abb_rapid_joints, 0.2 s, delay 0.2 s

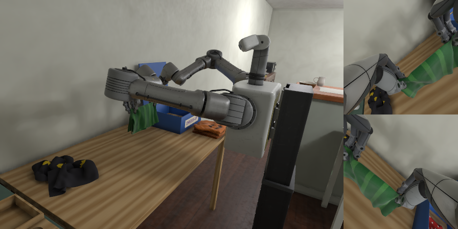R joints 101 59 -95 121 65 -64 87, 641 -100 1053, -6 0 -100, 99 10 -6, 0, tips 16 38 135, 25 53 135, 3 55 136, -11 51 131. L joints 90 54 -81 120 63 -75 83, 642 85 1052, -5 0 -100, -99 12 5, 0, tips 17 -38 134, 26 -54 136, 5 -54 136, -11 -51 132. Torso joints 698. Base. Camera -95 1028 1426, 44 -84 -31, -87 -49 7
T_ROB_R: MoveAbsJ [100.8,58.6,-95.1,121.2,65.0,-64.3,87.1], vmax, fine, tool0;
T_ROB_R: g_MoveTo 0.0;
T_ROB_R: Set_thumb [16.5,38.2,134.7];
T_ROB_R: Set_index [25.4,52.6,135.3];
T_ROB_R: Set_middle [2.8,55.0,136.3];
T_ROB_R: Set_ring [-11.2,51.0,131.5];
T_ROB_L: MoveAbsJ [90.3,54.5,-80.6,119.7,62.7,-74.5,83.3], vmax, fine, tool0;
T_ROB_L: g_MoveTo 0.0;
T_ROB_L: Set_thumb [16.5,-38.3,134.4];
T_ROB_L: Set_index [26.0,-53.7,135.6];
T_ROB_L: Set_middle [5.1,-54.1,136.0];
T_ROB_L: Set_ring [-11.3,-50.9,131.6];
Set_torso [698.3];
Set_base [0.0,0.0,0.0];

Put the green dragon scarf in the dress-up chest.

T_ROB_R: MoveAbsJ [100.8,58.7,-95.1,121.2,65.0,-64.2,87.1], vmax, fine, tool0;
T_ROB_R: Set_thumb [22.6,83.2,110.9];
T_ROB_R: Set_index [17.7,28.4,122.2];
T_ROB_R: Set_middle [5.7,40.1,128.0];
T_ROB_R: Set_ring [-11.2,52.0,131.5];
T_ROB_L: MoveAbsJ [90.4,54.4,-80.6,119.7,62.8,-74.6,83.2], vmax, fine, tool0;
T_ROB_L: Set_thumb [22.5,-82.1,111.1];
T_ROB_L: Set_index [17.3,-27.9,121.7];
T_ROB_L: Set_middle [5.5,-39.3,127.6];
T_ROB_L: Set_ring [-11.3,-51.6,131.6];
Set_base [0.0,-69.8,-0.1];
